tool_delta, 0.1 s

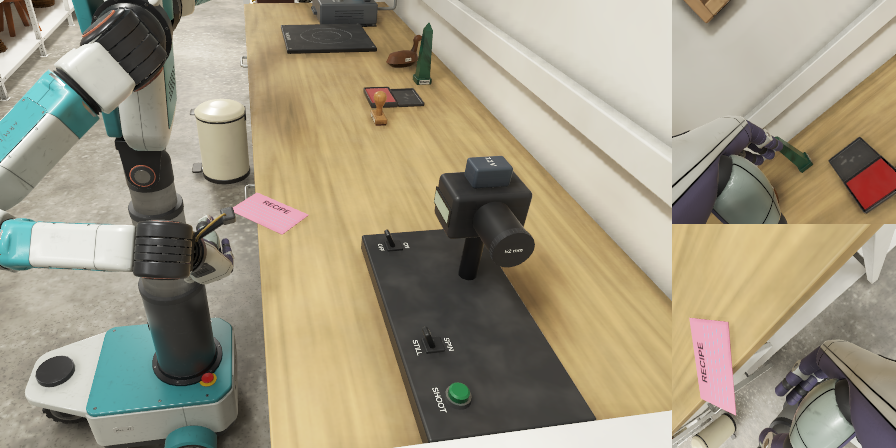R -192 542 722, -16 10 98, 35 94 -4, 35, tips 15 22 122, 21 72 123, 4 72 123, -12 72 120, -28 74 107. L 77 277 1418, 0 100 0, -99 0 -16, 93, tips 15 10 122, 21 -103 119, 4 -105 123, -13 -106 119, -28 -102 98. Camera 1431, 1 58 81, 100 -2 0

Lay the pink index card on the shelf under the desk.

R503503500502513513481t501510497i500495500m500497500r500497500l500499500 L500500500
